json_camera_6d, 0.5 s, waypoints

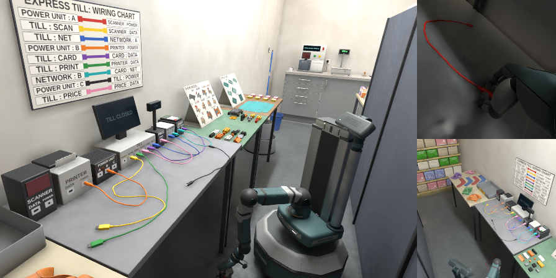R 94 854 1553, -5 98 17, -100 -4 -5, 1, tips 18 34 106, 19 56 107, 6 45 63. Base. Camera 1343, 5 -93 -36
{"arm": {"position": [0.094, 0.854, 1.553], "rotation": [0.040, 0.172, -0.984, -0.998, -0.042, -0.048], "gripper": 0.001, "thumb": [0.018, 0.034, 0.106], "index": [0.019, 0.056, 0.107], "middle": [0.006, 0.045, 0.063]}, "base": [0.000, 0.000, 0.000]}

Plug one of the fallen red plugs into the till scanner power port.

{"arm": {"position": [0.089, 0.854, 1.554], "rotation": [0.286, 0.349, -0.892, -0.957, 0.052, -0.286], "gripper": 0.000, "thumb": [0.017, 0.036, 0.106], "index": [0.019, 0.054, 0.107], "middle": [0.006, 0.045, 0.065]}, "base": [0.000, 0.000, 0.000]}
